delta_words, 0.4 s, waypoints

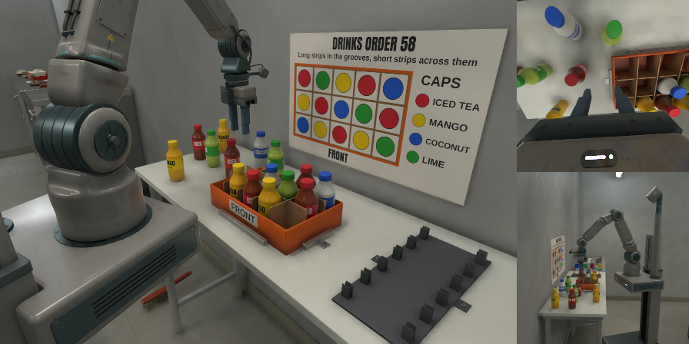R -58 249 906, 2 100 1, 62 0 -78, 43. Base. Camera 434, -1 39 92, 100 2 0

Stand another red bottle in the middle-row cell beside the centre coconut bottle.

R left 33 down 20 away 65 tipnear 1 tipleft 1 B500500500
